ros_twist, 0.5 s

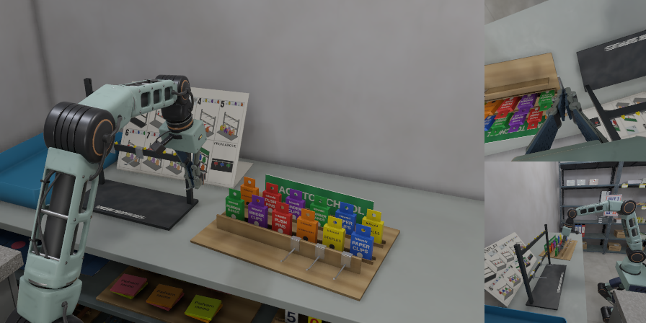R 597 37 147, 28 0 -96, -1 100 0, 3. Base. Camera -437 -622 780, 81 41 -43, 45 -89 -1

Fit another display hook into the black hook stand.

twist: {linear: {x: 0.044, y: 0.213, z: 0.056}, angular: {x: 0.01, y: -0.17, z: 0.06}}
gripper: {position: 0.000}
cmd_vel: {linear: {x: 0.000, y: 0.000}, angular: {z: 0.000}}
